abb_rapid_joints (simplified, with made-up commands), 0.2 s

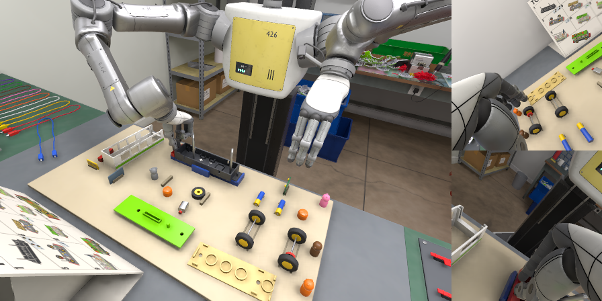R joints 88 46 -102 96 -53 80 54, 447 -114 60, 1 0 -100, -100 1 -1, 0, tips 16 36 135, 18 56 136, 7 47 80, -11 43 71. L joints 123 89 -114 134 -106 58 -106, 471 257 217, 0 0 -100, -100 0 0, 104, tips 9 10 133, 25 -112 135, 6 -113 135, -11 -113 131. Torso joints 651. Base. Camera 943 293 505, -73 -35 -59, -47 88 6
T_ROB_R: MoveAbsJ [88.2,46.2,-101.9,96.1,-52.7,80.2,54.2], v10, fine, tool0;
T_ROB_R: g_MoveTo 0.0;
T_ROB_R: Set_thumb [16.0,35.6,134.6];
T_ROB_R: Set_index [18.3,55.7,135.8];
T_ROB_R: Set_middle [6.8,46.8,80.0];
T_ROB_R: Set_ring [-10.8,43.1,70.8];
T_ROB_L: MoveAbsJ [123.1,88.9,-114.5,133.9,-106.0,58.0,-105.7], v10, fine, tool0;
T_ROB_L: g_MoveTo 103.7;
T_ROB_L: Set_thumb [8.8,9.9,133.1];
T_ROB_L: Set_index [24.9,-112.4,134.9];
T_ROB_L: Set_middle [6.5,-112.6,135.3];
T_ROB_L: Set_ring [-11.4,-113.2,131.3];
Set_torso [651.3];
Set_base [0.0,0.0,0.0];

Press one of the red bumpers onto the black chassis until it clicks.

T_ROB_R: MoveAbsJ [86.7,45.4,-102.5,94.9,-53.0,79.9,53.2], v30, fine, tool0;
T_ROB_R: g_MoveTo 0.1;
T_ROB_R: Set_thumb [16.9,41.7,134.6];
T_ROB_R: Set_index [18.3,55.1,135.7];
T_ROB_R: Set_middle [6.8,46.8,80.1];
T_ROB_R: Set_ring [-10.8,43.0,70.5];
T_ROB_L: MoveAbsJ [123.1,88.7,-114.5,133.5,-105.7,58.0,-106.0], v10, fine, tool0;
Set_torso [649.8];
Set_base [-0.2,-0.2,0.0];
